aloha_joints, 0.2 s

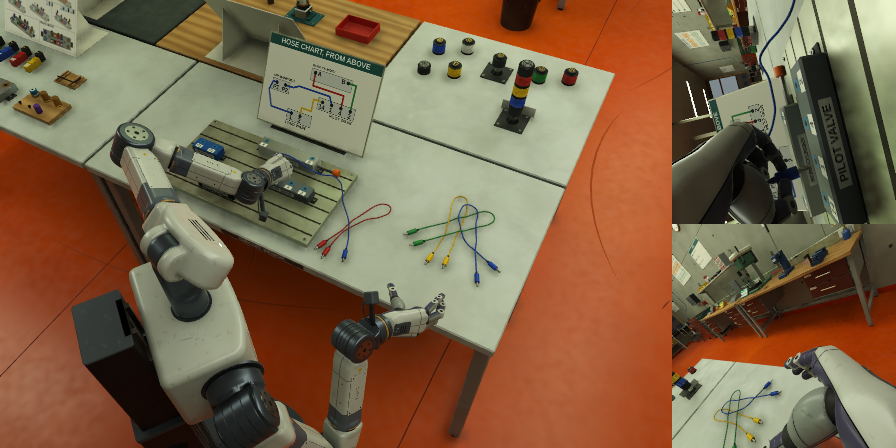R joints 22 9 -21 140 0 -88 95, 520 -82 235, 58 72 -38, 76 -65 -6, 96, tips 15 -12 123, 21 106 124, 4 106 125, -13 107 122, -28 104 102. L joints 47 100 -77 128 3 -67 41, 410 578 96, 8 85 -52, -100 9 0, 2, tips 17 -34 106, 18 -57 108, 6 -46 63, -10 -44 56, -22 -43 50. Torso joints 630. Base. Camera 91 -665 1400, 24 57 -78, 90 -42 -4
[0.820, 1.749, -1.348, 2.239, 0.047, -1.173, 0.717, 0.02, 0.017, -0.034, 0.106, 0.018, -0.057, 0.108, 0.006, -0.046, 0.063, -0.010, -0.044, 0.056, -0.022, -0.043, 0.050, 0.377, 0.161, -0.368, 2.445, 0.001, -1.540, 1.664, 1.00, 0.015, -0.012, 0.123, 0.021, 0.106, 0.124, 0.004, 0.106, 0.125, -0.013, 0.107, 0.122, -0.028, 0.104, 0.102, 0.630, 0.000, 0.000, 0.000]

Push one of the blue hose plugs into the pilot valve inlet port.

[0.820, 1.749, -1.348, 2.240, 0.048, -1.173, 0.716, 0.00, 0.018, -0.042, 0.102, 0.020, -0.049, 0.104, 0.006, -0.046, 0.063, -0.010, -0.044, 0.056, -0.022, -0.042, 0.050, 0.376, 0.162, -0.367, 2.445, 0.001, -1.540, 1.664, 1.00, 0.015, -0.012, 0.123, 0.021, 0.106, 0.124, 0.004, 0.106, 0.125, -0.013, 0.107, 0.122, -0.028, 0.104, 0.102, 0.630, 0.000, 0.000, 0.000]
